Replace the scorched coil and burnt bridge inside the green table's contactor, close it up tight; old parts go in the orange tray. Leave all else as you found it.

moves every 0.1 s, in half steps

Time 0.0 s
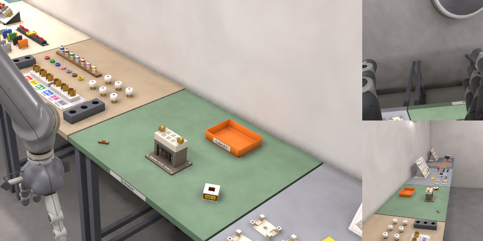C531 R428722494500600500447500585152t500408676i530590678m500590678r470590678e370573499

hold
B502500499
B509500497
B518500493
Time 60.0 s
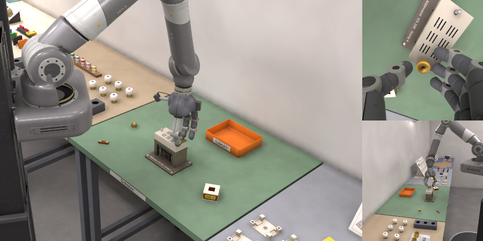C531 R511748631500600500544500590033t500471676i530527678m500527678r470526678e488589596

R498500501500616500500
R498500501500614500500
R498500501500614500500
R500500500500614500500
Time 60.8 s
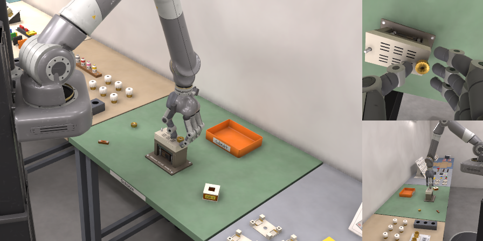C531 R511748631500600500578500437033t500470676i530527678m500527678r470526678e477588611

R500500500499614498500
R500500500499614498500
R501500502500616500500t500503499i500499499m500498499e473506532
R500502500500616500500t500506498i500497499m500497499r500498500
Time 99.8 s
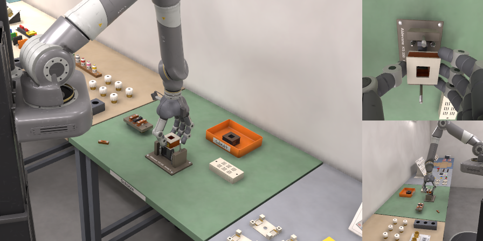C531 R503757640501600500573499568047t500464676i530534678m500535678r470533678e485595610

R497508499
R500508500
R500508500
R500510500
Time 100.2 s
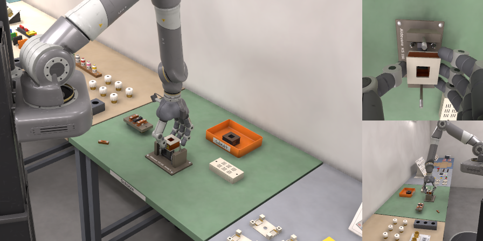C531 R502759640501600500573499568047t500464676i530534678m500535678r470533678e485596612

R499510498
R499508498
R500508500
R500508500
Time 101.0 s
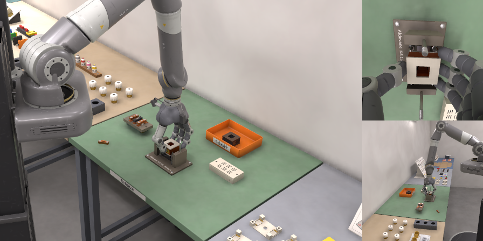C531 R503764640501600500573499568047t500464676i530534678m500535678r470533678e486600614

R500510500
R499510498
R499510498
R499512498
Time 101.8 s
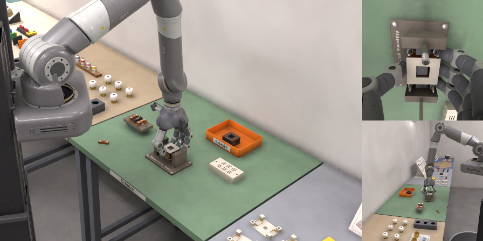C531 R503768640501600500573499568047t500464676i530533678m500535678r470533678e487604616

R500510500
R499508498
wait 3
Rt500506499i500497499m500495499r500497500
Rt500499500i500499500m500499500r500499500
Rt500498500i500501500m500502500r500501500
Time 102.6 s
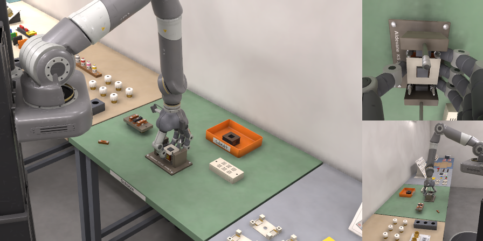C531 R503770640501600500573499568048t500464676i530534678m500535678r470534678e487605617

R500496500t500497500i500503500m500503500r500503500
R500482500t500497500i500504500m500504500r500504500
R500464500t500492500i500508500m500507500r500508500
R498448501t500493500
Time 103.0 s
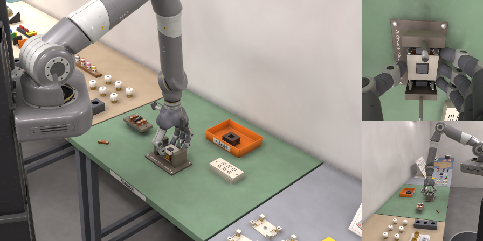C531 R503766640501600500573499568057t500460676i530539678m500540678r470538678e486602615

R498436501t500497500i500503500m500502500r500503500e487448467
R494422508t500494500i500505500m500504500r500505500e480440460
R486416522e470438468
R465442552500500500500i500504500r500504500e461462503
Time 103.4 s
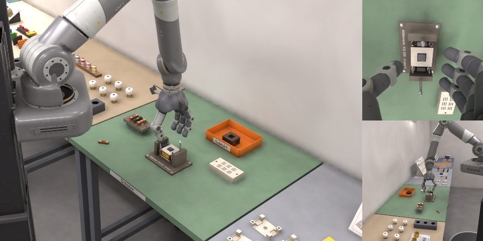C531 R501749642501600501573499568068t500453676i530545678m500545678r470544678e481589608

R445476582t500498500e458490539
R436498598500498500500e457508559
R435504600501498497500e456514563
R433506596e455518561
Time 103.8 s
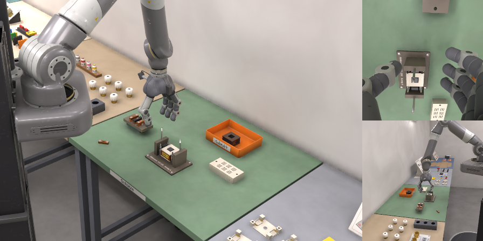C531 R488746662502600501573498569071t500452676i530546678m500546678r470546678e472589619

R433506596502498499500
R436508598504498499500
R438512593504498499500
R449530574
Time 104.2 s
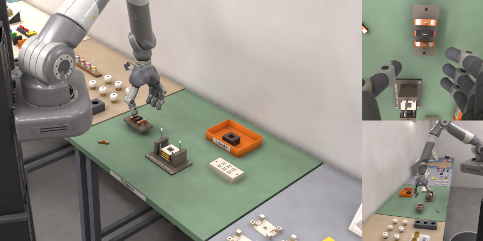C531 R474748684503600502572496569071t500452676i530546678m500546678r470546678e462595632

R465548552502498499500
R484552527
R496542508
R501522497
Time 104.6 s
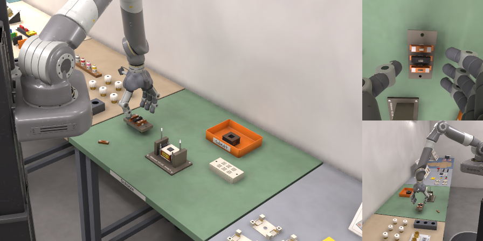C531 R469759691503600503571496570071t500452676i530546678m500546678r470546678e459604640

hold
hold
hold
R500514500
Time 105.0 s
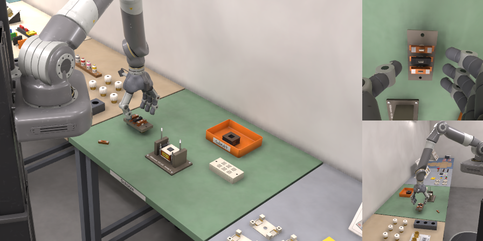C531 R469760691503600503571496570071t500452676i530546678m500546678r470546678e459605640

R498532501
R498546501
R498548501
R500544500
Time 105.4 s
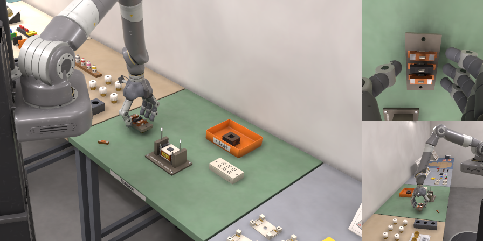C531 R469769691503600503571496570071t500452676i530546678m500546678r470546678e459612644

R501536497t500504500i500496500m500496500r500496500
R501524497t500512500i500488500m500488500r500488500
R500512500t500512500i500488500m500488500r500488500
Rt500512500i500488500m500487500r500488500
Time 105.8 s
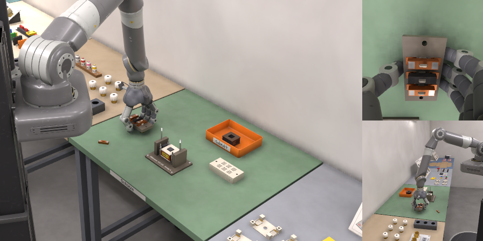C531 R469774691503600503571496570054t500460676i530537678m500537679r470537678e460617645

Rt500502500i500495500m500494500r500495500
Rt500501500i500499500m500499500r500499500
Rt500508498i500497499m500497498r500497499
R499496498t500516496i500494498m500493497r500494498
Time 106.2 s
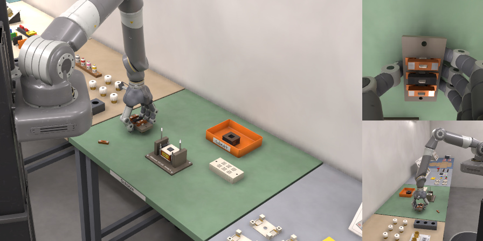C531 R469774691503600503571496570049t500462676i530534678m500533678r470534678e460617645

R499480498t500520495i500491498m500490498r500491498
R500458500i500491498m500490498
R500428500r500491498
R504406492i500490498m500489498
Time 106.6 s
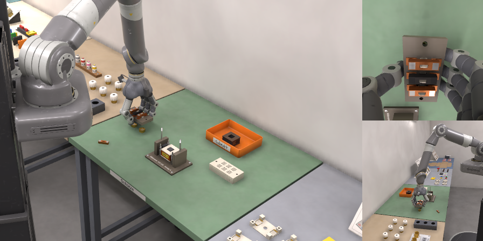C531 R469763691503600504571495570047t500463676i530533678m500533678r470533678e459610643

R523406467
R541418440
R558440415
R568456401498502501500
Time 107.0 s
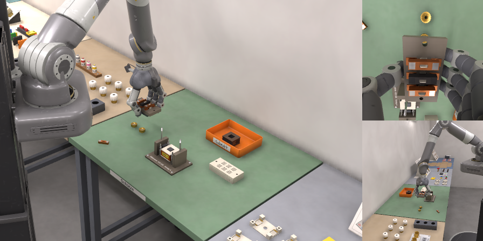C531 R479748676503600504572495570047t500463676i530533678m500533678r470533678e463593630

R570466394
R569464397
R569464397e545466415
R567468399500502500500e543472416
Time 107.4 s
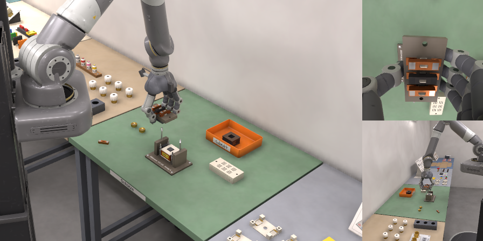C531 R494741653503600503572495569047t500463676i530533678m500533678r470533678e472584612

R559494411e537490441
R548518429
R527536461
R508538487
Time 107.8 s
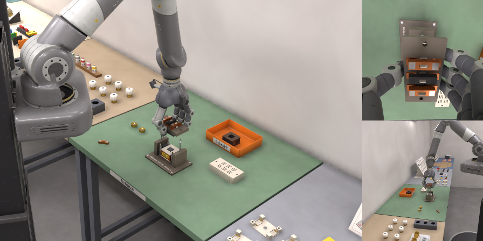C531 R503746640503600504572495569047t500463676i530533678m500533678r470533678e480585604

R499522498
R498504501
hold
hold
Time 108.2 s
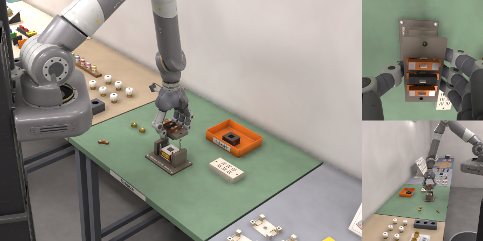C531 R502748640503600503572495569047t500463676i530533678m500533678r470533678e481587606

hold
hold
R500500500498500501500
R500504500497500503500
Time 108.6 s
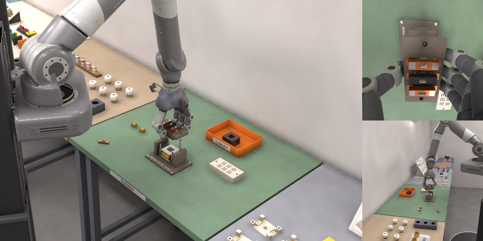C531 R502748640503600502572496569047t500463676i530533678m500533678r470533678e481587606

R500506500
R500506500
R497506499
R497506499
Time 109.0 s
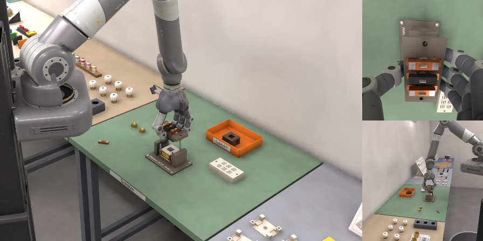C531 R502751640502600502573497569047t500463676i530533678m500533678r470533678e482589607

R500508500
R500508500
R500506500
R500506500
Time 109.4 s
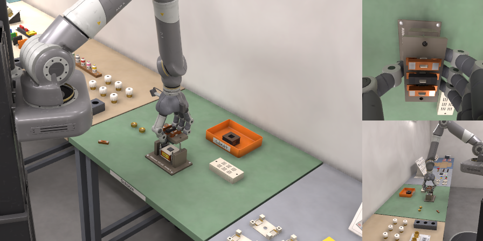C531 R502753640502600502573497569047t500463676i530533678m500533678r470533678e483591608

R500506500
R500506500
R499506498
R499508498
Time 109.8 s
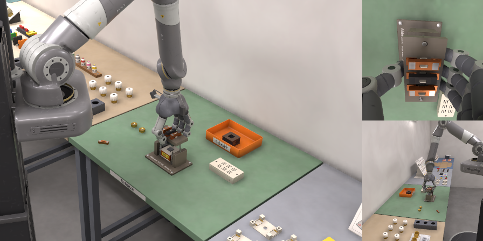C531 R502755640502600502573497569047t500463676i530533678m500533678r470533678e484593610

R500508500
R500508500
R498506501
R498506501
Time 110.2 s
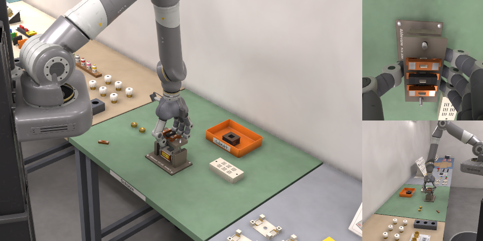C531 R502758641502600502573497569046t500463676i530533678m500533678r470533678e484595611

R499506498
R499508498
R500508500
R500506500
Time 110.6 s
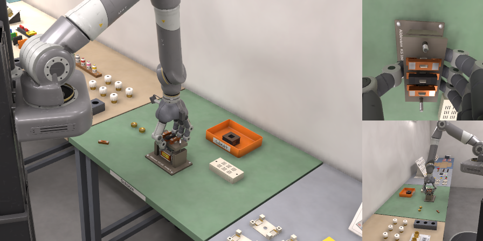C531 R502760640502600502573497569046t500463676i530533678m500533678r470533678e485597612

R500506500
R499506498
R499506498
R500506500
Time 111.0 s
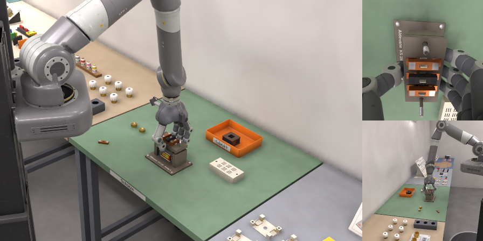C531 R502763640502600502573497569046t500463676i530533678m500533678r470533678e485599614

R500508500
R500508500
hold
hold
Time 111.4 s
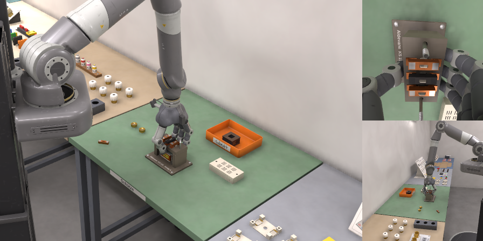C531 R502764640502600502573497569046t500463676i530533678m500533678r470533678e486601615

R497496499
hold
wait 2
R500498500t500510498i500495499m500494499r500495499
Rt500501500i500499500m500499500r500499500
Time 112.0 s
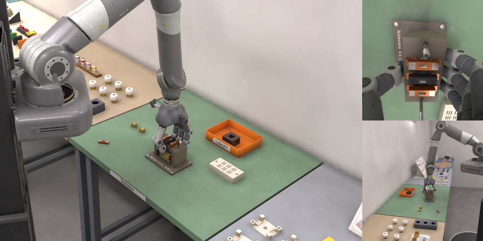C531 R502764640502600502573497569047t500463676i530533678m500533679r470533678e486601615

Rt500499500i500501500m500501500r500501500
R497494499t500498500i500503500m500503500r500503500
R497478499t500497500i500504500m500504500r500504500
R500458500t500493500i500508500m500509500r500508500
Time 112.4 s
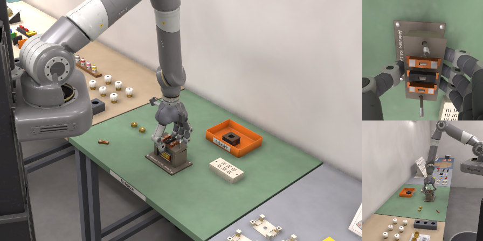C531 R502761640502600502573497569055t500459676i530538679m500537679r470538678e485599614

R502434499t500488499i500512499m500513499r500513499
R499422498t500489499i500510499
R499436498499500503500t500495500i500505500m500504500r500505500
R500458500496500506500t500500501r500500501
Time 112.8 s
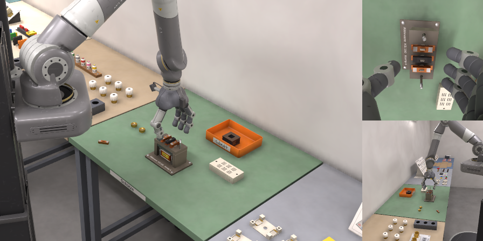C531 R502747640501600501573498569075t500449676i530548678m500548678r470548678e481588606

R503480501t500502500i500499500m500499500r500499500
hold
R498500501r500499500
hold
hold
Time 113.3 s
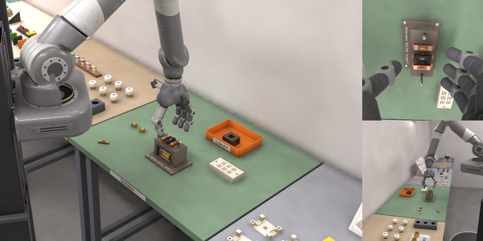C531 R502745640500600500573500569072t500451676i530547678m500547678r470547678e482586604

Rt500493502i500510501m500506501r500511501
Rt500479504i500532501m500520503r500532501
Rt500465503i500552494m500534502r500552494
Rt500464498i500556484m500535498r500556484
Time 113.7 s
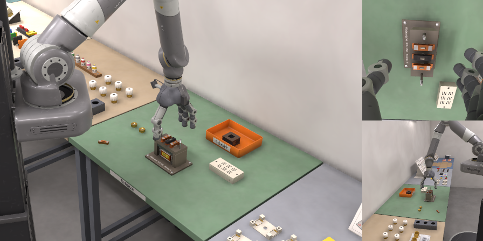C531 R502745640500600500573500569125t500426680i530588677m500574681r470589677e482586604

Ri500541482m500524497r500540482
Rt500486496
Rt500494498i500511492r500512492
Ri500508494r500507495
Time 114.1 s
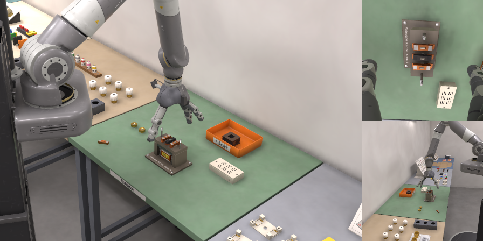C531 R502745640500600500573500569152t500408676i530620661m500591678r470621660e482586604

Rt500503500m500495500r500506495
Rt500512500m500487500
R500502500t500512500
Rt500510499m500491499
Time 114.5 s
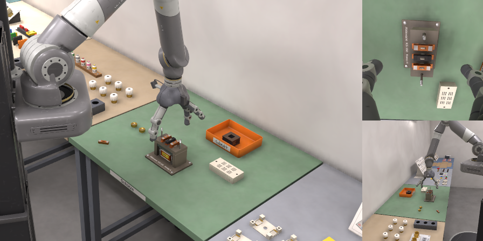C531 R502745640500600500573500569136t500419676i530625657m500578679r470625657e482587604

R500504500t500508499m500490499
Rt500507499m500490499
R502504499t500506500m500489500
R502504499t500507500m500488500
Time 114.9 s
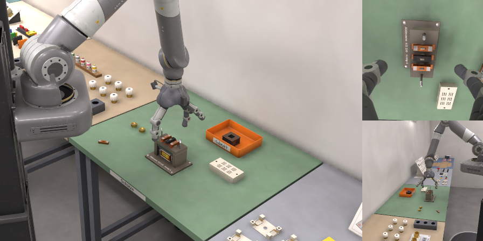C531 R502746640500600500573500569115t500427676i530625657m500565678r470625657e482587604

R500504500t500507500m500487500
R500504500500498500500t500508500m500488500
R500506500t500509500m500488500
R500506500t500509500m500488495
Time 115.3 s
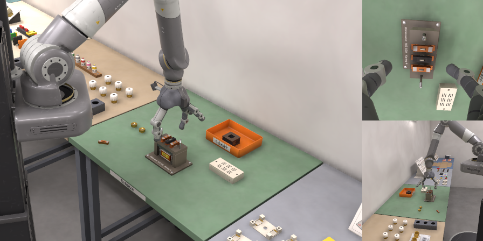C531 R502747640500600500572500569091t500436676i530625657m500550678r470625657e483588605

R500504500t500509500m500488490
R500504500t500509500m500487483
Rt500510500m500495493
R500502500t500510500m500496493
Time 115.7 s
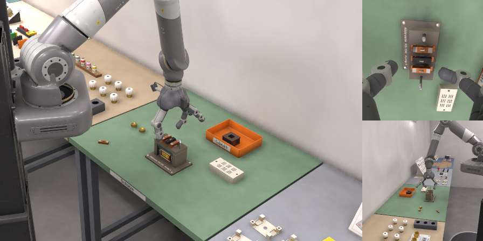C531 R502748641500600500572500569067t500446676i530625657m500536664r470625657e483589605

R500502500t500511493m500498496
R499502498t500512488
R499502498t500512484m500499499
Rt500509492m500497499r500499501
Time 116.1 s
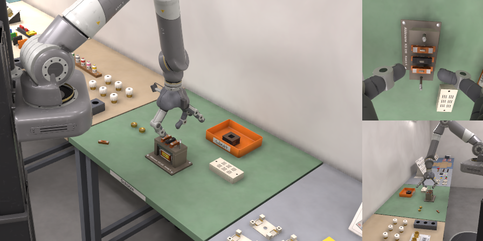C531 R502749640500600500572500569049t500462663i530625657m500534660r470625657e483589605

Rt500505502i500497503m500492497r500495504
Rt500498502i500499500m500501500r500500501
Rt500500495i500501499m500503501
R500502500t500501498i500499501m500498500r500500501
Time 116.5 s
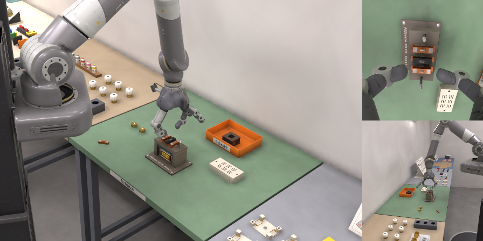C531 R502749640500600500572500569045t500464661i530624657m500532659r470624657e483589606

R500518500t500501496i500501499m500502501r500501499
R502534499500502500500t500500498
R500542500m500503501
R500540500t500502499m500496500
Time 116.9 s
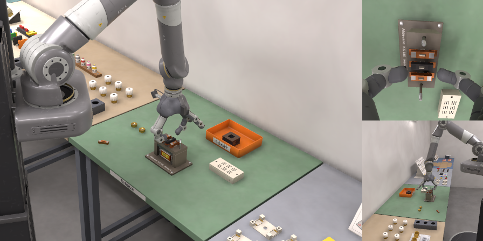C531 R502756640499600500573500569045t500465658i530624657m500533660r470624657e485594609

R500526500t500510500m500488500
R500510500t500510500m500489500
Rt500505500m500495500
R500502500t500500499m500498499
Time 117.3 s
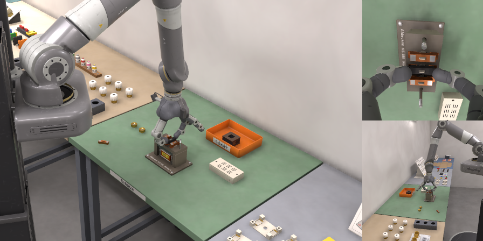C531 R502758640500600500573500569032t500470659i530624657m500526661r470625657e486596611

Rt500501498i500497503m500495497r500496503
Ri500494505r500494505
R500500500t500503499i500493506m500495499r500493505
R499492498i500492506r500494505
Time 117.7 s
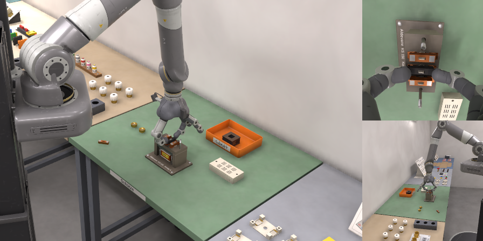C531 R503758641500600500573500569032t500470658i530618662m500525660r470618662e486597611

R499484498i500492506m500495499r500495504
R498478501t500505499i500492506m500493498r500495504
R498476501t500505498i500492505m500492497r500492505
R500468500t500506498i500492505r500492505
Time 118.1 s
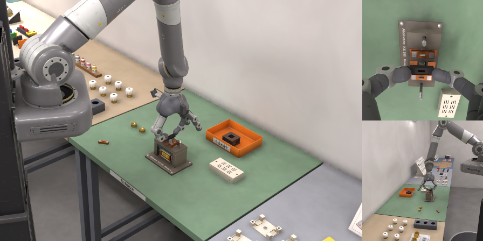C531 R502753641500600500573500569032t500470658i530608669m500525660r470611667e484593609

R504456501500498500500i500492505m500491496r500492505
R516440509500488500500i500492505r500493504
R533436523503476501500i500493503r500492504
R565464542506458500500i500496502r500493504
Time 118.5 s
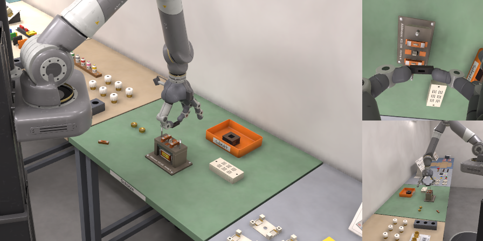C531 R508741644500600502562498578031t500470658i530599675m500525660r470601672e483586601

R591498558510438499500i500497501r500494503
R602518565510432499500i500496501r500495503
R605522566511430496500
R602522565513430494500
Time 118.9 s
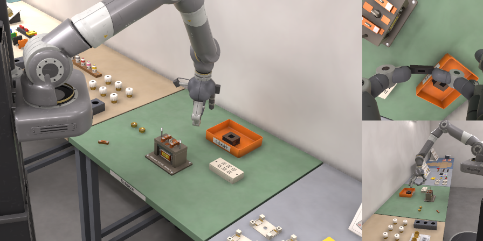C531 R530745658499600509514491599031t500470658i530594676m500525660r470596676e497600595

R600520565514432491500
R598520564513434489500
R594520561511436490500
R587520557511440490500
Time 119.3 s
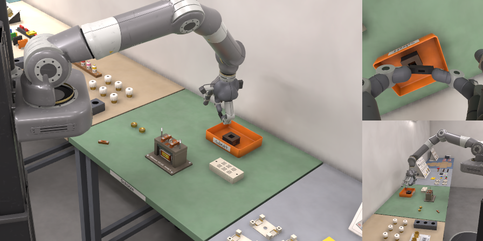C531 R552749672498599517464484592031t500470658i530594676m500525660r470595676e507621593

R582518555511444488500
R574526551511448488500
R561546543509458489500
R544560530508470491500
